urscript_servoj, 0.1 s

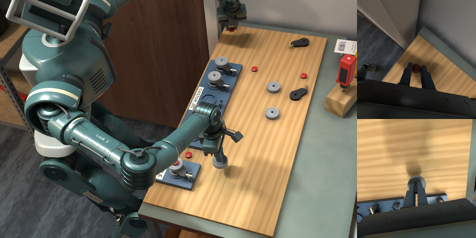R joints 88 37 -103 98 -100 74 -106, 487 -158 97, 11 -2 -99, -18 -98 0, 7. L joints 77 57 -91 67 70 -83 114, 511 508 79, -5 32 -95, 99 17 0, 22. Torso joints 367. Base. Camera 598 -1096 1390, -15 64 -75, 99 9 -12
servoj([1.5351, 0.6490, -1.8020, 1.7138, -1.7466, 1.2906, -1.8515]) # right
rq_move(239) # right
servoj([1.3412, 0.9874, -1.5910, 1.1682, 1.2285, -1.4475, 1.9827]) # left
rq_move(203) # left
set_torso([0.367])
set_base([0.000, 0.000, 0.0000])

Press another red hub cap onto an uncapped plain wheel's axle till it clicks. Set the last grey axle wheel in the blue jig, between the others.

servoj([1.5647, 0.5238, -1.7644, 1.7009, -1.7127, 1.3548, -1.7541]) # right
rq_move(255) # right
servoj([1.3805, 1.0477, -1.5801, 1.4029, 1.1939, -1.4709, 1.8392]) # left
rq_move(255) # left
set_base([0.000, 0.000, -0.0001])
